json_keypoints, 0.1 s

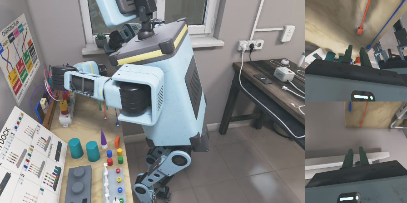R 474 -398 1022, 50 -44 -75, 66 76 -1, 19. L 341 -12 876, -26 43 -87, -86 -51 0, 24. Base. Camera -177 796 1580, 23 -78 -58, -96 -29 2
{"right": {"points": [414.5, -345.7, 1111.8, 461.2, -413.1, 1022.1, 486.9, -383.6, 1021.8]}, "left": {"points": [371.7, -63.9, 979.9, 322.1, -23.3, 876.1, 359.9, -1.2, 875.9]}, "base": [0.0, 0.0, 0.000]}

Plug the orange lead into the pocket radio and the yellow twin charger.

{"right": {"points": [462.0, -336.3, 1057.7, 491.5, -416.0, 970.8, 523.8, -394.2, 970.5]}, "left": {"points": [369.6, -63.1, 971.7, 320.7, -21.9, 867.9, 358.4, 0.2, 868.1]}, "base": [0.1, -0.1, 0.000]}
